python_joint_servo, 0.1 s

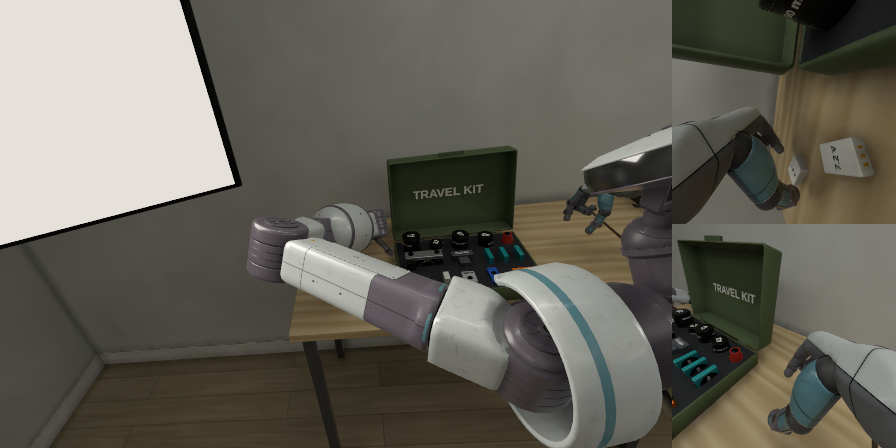R joints 76 82 -45 119 87 -47 35, 656 -330 926, -4 44 -90, 99 13 1, 40, tips 22 16 153, 21 99 155, 9 54 93. L joints 134 50 -122 98 29 -50 35, 898 358 844, 38 60 -70, -85 53 0, 39, tips 21 -17 153, 21 -99 155, 9 -54 93. Torso joints 349. Base. Camera -223 477 1601, 86 -6 -51, -15 -98 -14
right.servo_j([1.332, 1.428, -0.779, 2.078, 1.513, -0.828, 0.615])
right.gripper.move(0.040)
right.move_thumb(0.022, 0.016, 0.153)
right.move_index(0.021, 0.099, 0.155)
right.move_middle(0.009, 0.054, 0.093)
left.servo_j([2.335, 0.875, -2.133, 1.712, 0.508, -0.864, 0.614])
left.gripper.move(0.039)
left.move_thumb(0.021, -0.017, 0.153)
left.move_index(0.021, -0.099, 0.155)
left.move_middle(0.009, -0.054, 0.093)
torso.move(0.349)
base.move(0.000, 0.000, 0.000)

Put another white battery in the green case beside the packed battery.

right.move_index(0.021, 0.100, 0.155)
right.move_middle(0.009, 0.054, 0.092)
left.servo_j([2.316, 0.870, -2.125, 1.705, 0.497, -0.870, 0.635])
left.gripper.move(0.032)
left.move_thumb(0.021, -0.021, 0.153)
left.move_index(0.021, -0.094, 0.155)
